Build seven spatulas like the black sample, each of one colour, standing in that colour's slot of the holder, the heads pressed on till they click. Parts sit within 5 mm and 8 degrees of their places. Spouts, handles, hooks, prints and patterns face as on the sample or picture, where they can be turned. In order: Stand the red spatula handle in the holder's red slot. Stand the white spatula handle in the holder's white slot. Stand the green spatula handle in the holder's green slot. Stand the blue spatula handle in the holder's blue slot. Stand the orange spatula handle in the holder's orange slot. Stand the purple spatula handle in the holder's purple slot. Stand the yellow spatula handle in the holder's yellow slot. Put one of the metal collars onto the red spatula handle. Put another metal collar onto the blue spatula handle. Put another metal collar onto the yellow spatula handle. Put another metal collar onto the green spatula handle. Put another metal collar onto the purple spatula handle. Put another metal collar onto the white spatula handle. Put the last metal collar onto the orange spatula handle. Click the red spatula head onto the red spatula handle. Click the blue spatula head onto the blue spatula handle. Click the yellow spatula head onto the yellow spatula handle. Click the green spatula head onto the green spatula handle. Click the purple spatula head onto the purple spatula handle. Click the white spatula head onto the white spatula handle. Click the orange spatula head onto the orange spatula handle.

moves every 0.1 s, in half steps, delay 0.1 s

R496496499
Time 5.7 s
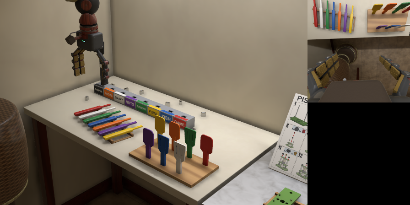C524 R445637602500600500574500433132e357513594

B503500500
B509501500
R499498502 B519502500
B528502501
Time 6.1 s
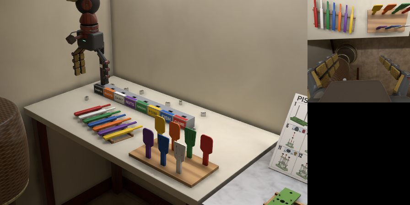C524 R446637603500600500574500433132e358513596

B535502501
B538503501
B540503501
B540503501
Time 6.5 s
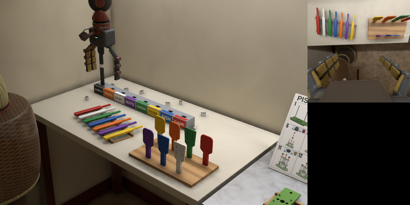C524 R456637616500600500575500433132e366513606

B536503500
B530503500
B522502501
B512501501
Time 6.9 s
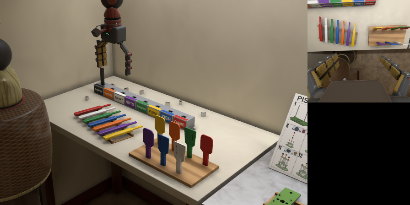C524 R464637627500600500575500433132e374513618

hold
hold
hold
hold
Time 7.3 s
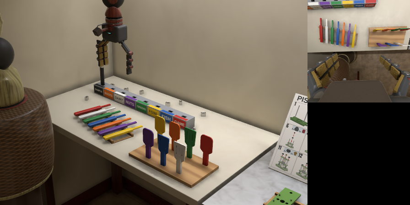C524 R464637628500600500575500433132e376513620

hold
hold
hold
hold
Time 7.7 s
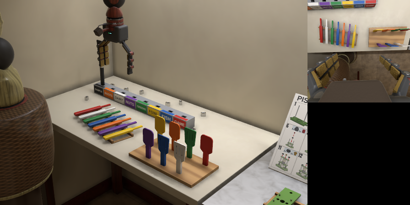C524 R465637628500600500575500434132e377513621

R496484501500500500460
R494476507499500502460
R485488523500502506460
R477516539499504512500
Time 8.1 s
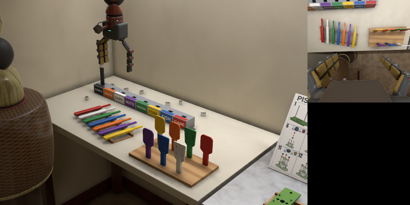C524 R464634630498600500574501433132e376513621

R467546561497504518500
R458566580498506524460
R451578590495506526460
R448582592493508527460
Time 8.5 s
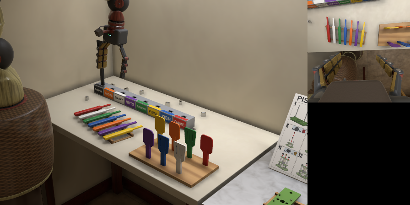C524 R457645643485599498571509430111e383515625

R446584593489508526460
R446584593487506525460
R444584593485506525460
R448584594484506522460
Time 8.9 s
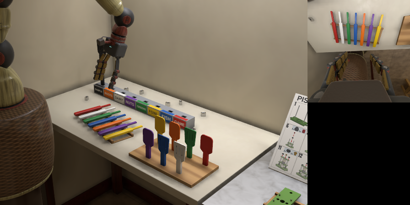C524 R447663662467594490566515426074e399524637

R448584594480506521460
R448584594478504521500
R446584593476504518500
R448582592475504516500
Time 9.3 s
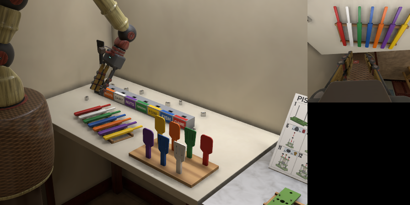C524 R438680682452585477561513422038e413539657

R450578584474502514500
R457570575476502512500
R466554557481502507500
R477536539489500503500
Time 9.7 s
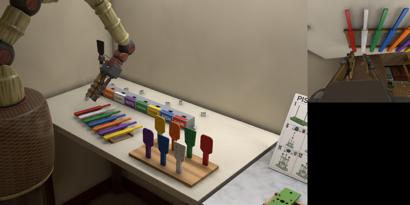C524 R428696699444574462559503419029e419560679

R488518522493500502500
R494508509
R499502502
hold
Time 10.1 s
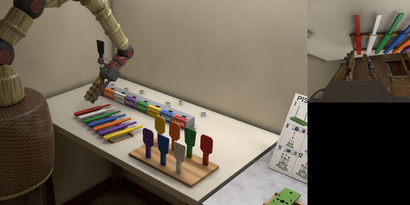C524 R426700703443571458559500419029e420569686

hold
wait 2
R499496498
R499494496
hold
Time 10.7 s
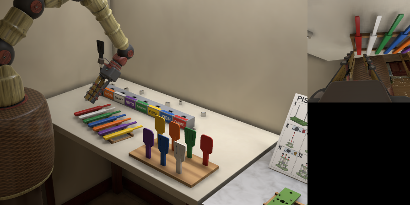C524 R426700703443571458559500419029e420569686

hold
hold
R501506496
R501518496
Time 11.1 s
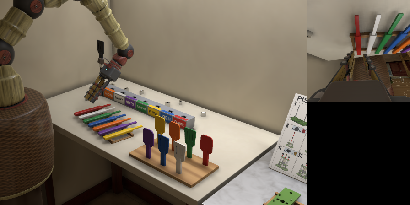C524 R426700703443571458559500419029e420568686

R501532496
R501540496
R499538496
R499530496
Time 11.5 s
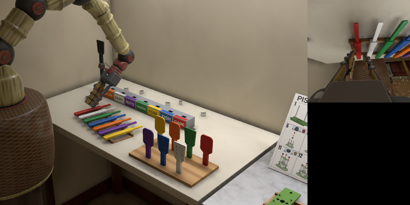C524 R426707703443571458559500419029e421573687

R499516498
R499508498
hold
hold
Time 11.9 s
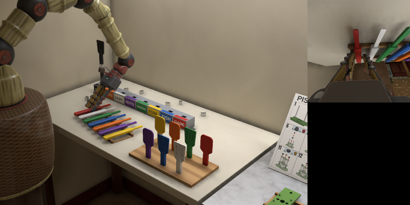C524 R426711703443571458559500419029e423577688

R501496498501500498470
hold
R499496498500500500500
hold
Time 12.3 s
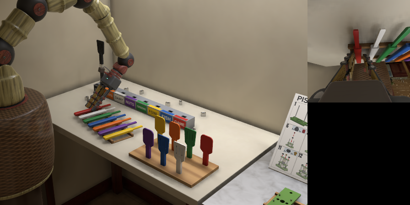C524 R426711703444571458559500419029e422576688

hold
hold
hold
hold
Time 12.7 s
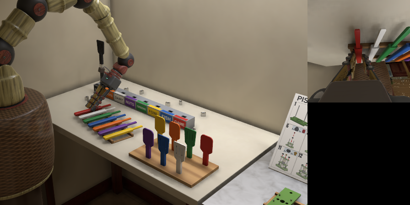C524 R426711703443571458559500419021e422577688

hold
hold
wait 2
R501482498
R501462498
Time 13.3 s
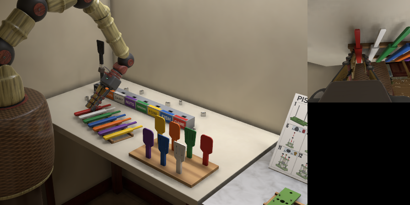C524 R426711703443571458559500419020e422577688

R505428497503500497500
R512402495505502491500
R532396490508506479500
R551410481513510466500
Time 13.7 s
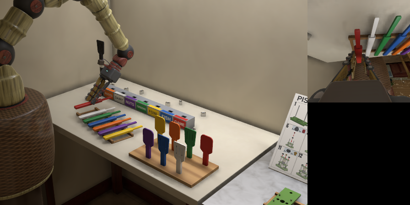C524 R428696702447575461558499419020e417560681

R580440472524518449500
R603464466535524433500
R614480462543532427500
R613488464546536423500
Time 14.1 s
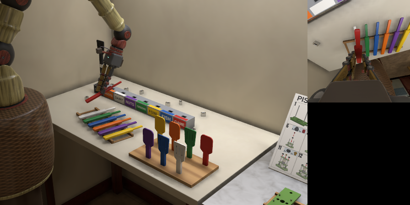C524 R442686697470593479547495412020e410543667

R602492468549536426500
R588492472548532430500
R574492479546528436500
R565492482543524441500
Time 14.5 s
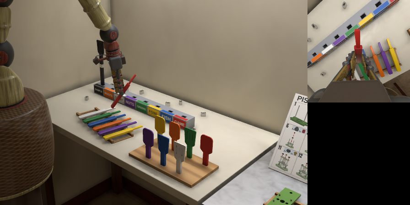C524 R466684690525595517522511403020e398532647

R563492480540522445500
R574492470543524441500
R584492467546526438500
R595492462543528449500
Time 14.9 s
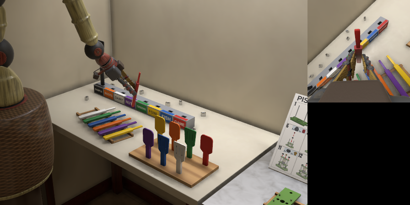C524 R478682687559574533515530406020e400536644

R611490456534528466500
R623490452517514482500
R625492451496494491500
R618492455477468494500
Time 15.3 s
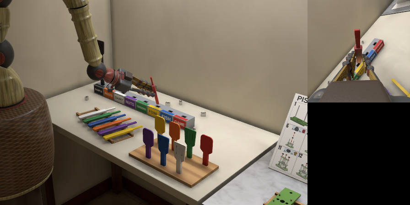C524 R500681679581547536511548413020e413550642

R604494460460446495500
R582496464451436497500
R564496472451436499500
R548496478454442500500
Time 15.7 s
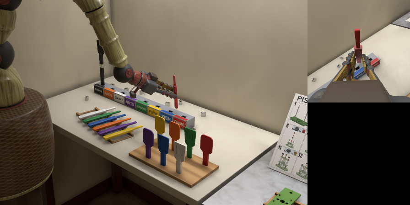C524 R522680671569554548541526413020e424551630

R536496483461452500500
R526496486469462498500
R512498493480476499500
R505496497488488499500
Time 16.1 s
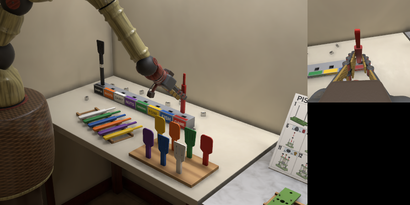C524 R531680667549569553572502430020e433550625

R499496498
R498494499500498500500
hold
hold
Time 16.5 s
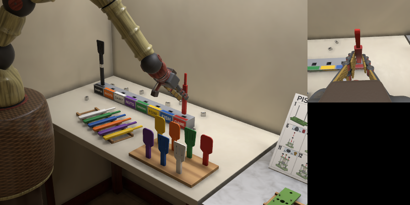C524 R531680667548571552574500432020e433549625

R497506505498500499500
R495514509
R494518509
R497518505
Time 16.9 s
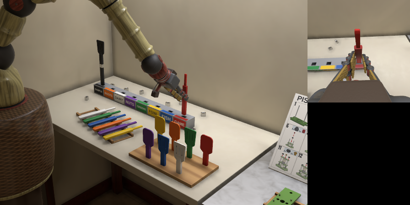C524 R531682667547572552574500433020e434551626

R496524501
R496534499
R494538498
R496534501
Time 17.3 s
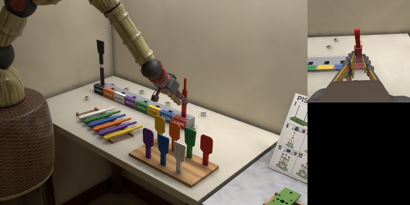C524 R531687668547572551574499433020e436555627

R496524501
R496514501
hold
R496498499500500500500
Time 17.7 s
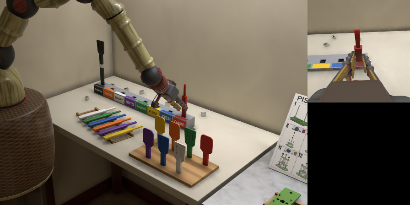C524 R532693668548571551574499432020e438559627

hold
hold
R496498501500500500510
R496498501500500500509
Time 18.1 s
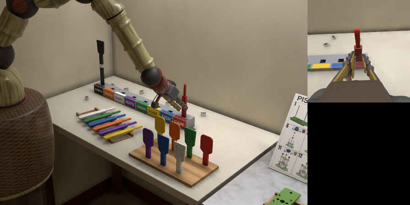C524 R532693668548571552574499432020e438559627

hold
hold
hold
hold
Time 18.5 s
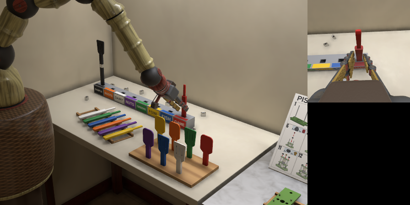C524 R531694668548571551574499432030e438559627

R497494497
R490484491
R482472483
R470456473502504499500
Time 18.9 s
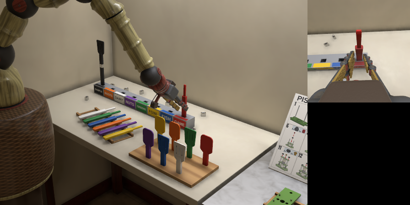C524 R530691667548571551574499432030e437557626

R461452469506510500500
R458462480518526501500
R457480499529542500500
R453498512537556500500
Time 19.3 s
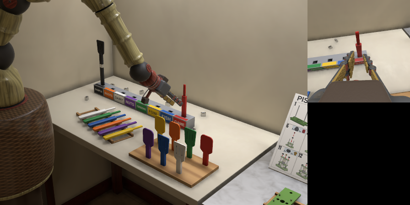C524 R523684662554567551564506424030e430551623

R452502518540562498500
R438506523542564499500
R415512529542564499500
R393516535534552499500
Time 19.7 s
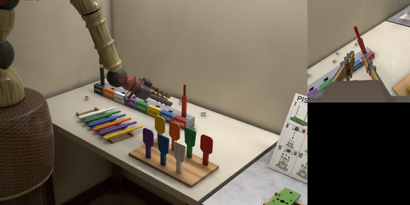C524 R512686666575553540527530409030e422553630

R381518540
R381518542494498509500e448488540
R387522542473480532500
R396518538460472556500
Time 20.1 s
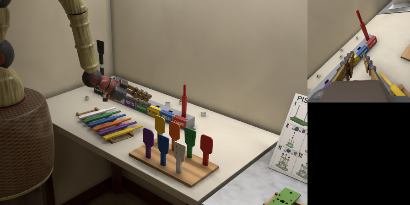C524 R486691675575558531513533407030e409551643

R410514534454472570500
R420514526452472576500
R428510522452474576500
R433508517453476574500
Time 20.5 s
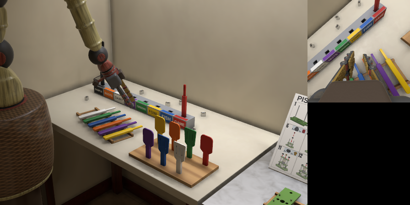C524 R469695681531594517520510403030e404539646

R432506521455476575500
R433506519455474575500
R429506518455472575500
R424506519454470577500
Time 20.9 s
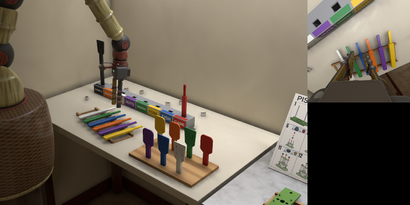C524 R455697686480597486537494407030e416547660

R418508521460472572500
R413508524466474565500
R420508522481480549500
R438506516494486529500
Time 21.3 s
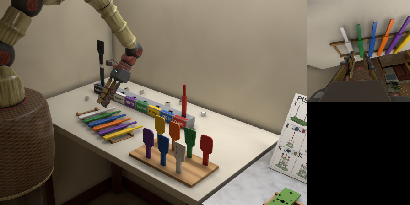C524 R440699691448576461555494416030e424563674

R461502508503492513500
R481498503
R493498502
R500498500502500501500
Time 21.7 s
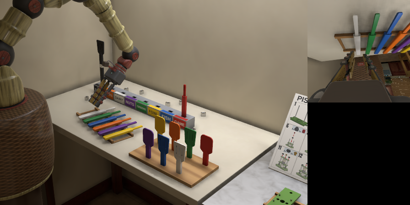C524 R433700693444571458559499419030e423568680

Re515502514
Re515500514
R499498498
Re513504514
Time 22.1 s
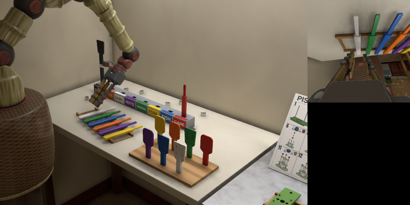C524 R433700693443571458559500419030e424568680

hold
R498500499
R500508500
R500520500
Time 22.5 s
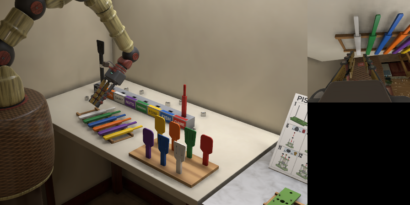C524 R433701693443571458559500419030e424568681

R500536500499500502500
R498542499
R499540498
R501528498
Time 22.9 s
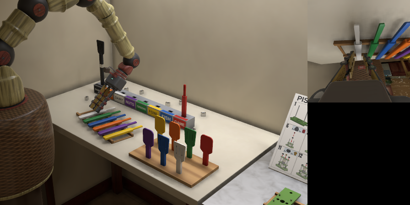C524 R433708693442570458559500419030e427574683

R499516498
R499506498
hold
hold
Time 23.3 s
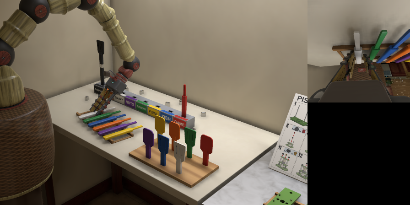C524 R433712693443570458559500419030e428577683

R498496499500500500470
hold
hold
hold
hold
